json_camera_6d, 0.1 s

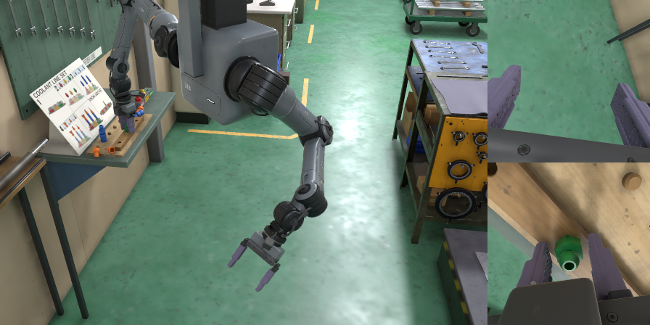R -504 -150 2014, 1 85 53, -77 -33 54, 41. L 6 319 1316, -57 81 11, -75 -57 33, 94. Base. Camera 1791, -1 -85 -53
{"right": {"position": [-0.504, -0.150, 2.014], "rotation": [-0.633, 0.419, -0.652, -0.774, -0.330, 0.540], "gripper": 0.041}, "left": {"position": [0.006, 0.319, 1.316], "rotation": [-0.332, -0.100, -0.938, -0.751, -0.573, 0.327], "gripper": 0.094}, "base": [0.000, 0.000, 0.000]}

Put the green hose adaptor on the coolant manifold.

{"right": {"position": [-0.504, -0.150, 2.013], "rotation": [-0.633, 0.418, -0.651, -0.774, -0.332, 0.540], "gripper": 0.022}, "left": {"position": [0.006, 0.319, 1.316], "rotation": [-0.332, -0.100, -0.938, -0.751, -0.573, 0.327], "gripper": 0.094}, "base": [0.000, 0.000, 0.000]}
